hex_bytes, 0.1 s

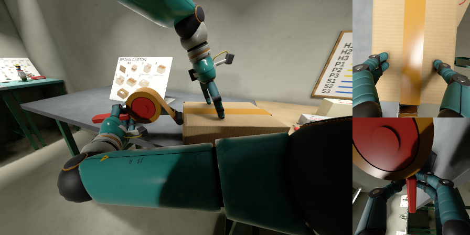R -165 174 374, -10 1 100, 16 99 0, 16, tips 0 -17 145, 12 16 146, -12 16 146. L 125 135 373, 41 91 3, -3 4 -100, 96, tips 0 57 146, 12 -56 147, -12 -56 147. Base. Head 2 25. Camera 258, 0 43 90, 100 0 0

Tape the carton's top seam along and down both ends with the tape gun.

7FE8147FD8047FF831FE3800800800800800800800800800800800800800800800404800800800800800800800800800800800800800800
